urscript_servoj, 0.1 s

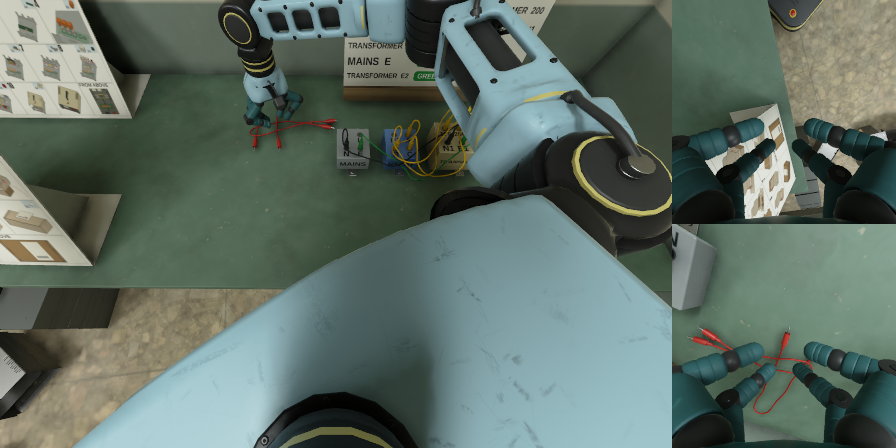R joints 91 30 -103 71 95 -78 -44, 567 -174 122, -1 0 -100, 9 100 0, 32, tips 19 -24 109, 19 24 109, -19 17 131, -19 -17 131. L joints 97 64 -73 98 96 -112 -12, 459 331 325, 0 0 -100, -67 74 0, 32, tips 19 24 109, 19 -24 109, -19 -17 131, -19 17 131. Torso joints 770. Base. Head -34 68. Camera 102 -32 594, 31 -22 -93, -56 -83 0
servoj([1.5803, 0.5216, -1.7960, 1.2433, 1.6549, -1.3651, -0.7701]) # right
rq_move(181) # right
set_thumb([0.019, -0.024, 0.109]) # right
set_index([0.019, 0.024, 0.109]) # right
set_middle([-0.019, 0.017, 0.131]) # right
set_ring([-0.019, -0.017, 0.131]) # right
servoj([1.6845, 1.1232, -1.2824, 1.7179, 1.6829, -1.9496, -0.2126]) # left
rq_move(182) # left
set_thumb([0.019, 0.024, 0.109]) # left
set_index([0.019, -0.024, 0.109]) # left
set_middle([-0.019, -0.017, 0.131]) # left
set_ring([-0.019, 0.017, 0.131]) # left
set_torso([0.770])
set_base([0.000, 0.000, 0.0000])
set_head([-0.5994, 1.1802])

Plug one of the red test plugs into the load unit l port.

servoj([1.4585, 0.4065, -1.8017, 0.9763, 1.6365, -1.2838, -0.5785]) # right
servoj([1.6843, 1.1229, -1.2826, 1.7164, 1.6831, -1.9491, -0.2135]) # left
set_middle([-0.019, -0.016, 0.131]) # left
set_ring([-0.019, 0.016, 0.131]) # left
set_base([0.000, 0.000, -0.0004])
set_head([-0.5981, 1.1802])
